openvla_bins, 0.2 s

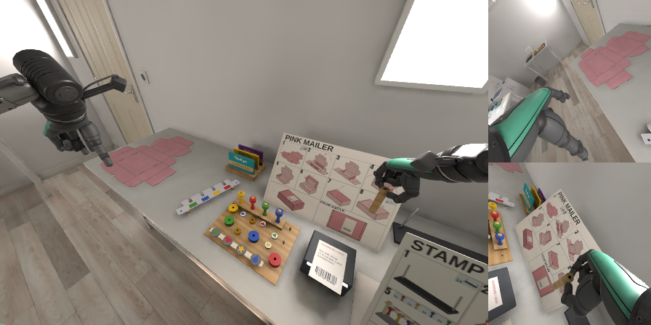R 369 82 437, 0 81 59, -6 -59 81, 4, tips 17 32 107, 18 58 108, 7 45 63, -10 43 56, -22 42 51. L -386 -18 438, 1 80 59, 84 32 -45, 96, tips 15 12 123, 24 -106 124, 6 -107 125, -10 -40 66, -21 -39 59. Base. Head 9 31. Camera 564, -1 -81 -58

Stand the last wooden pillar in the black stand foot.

164 129 119 128 128 128 0 128 128 128 128 128 128 128 128 128 128 128 128 128 128 128 128 128 128 128 128 128 255 128 128 128 128 128 128 128 128 128 128 128 128 128 128 128 128 128 128 128 128
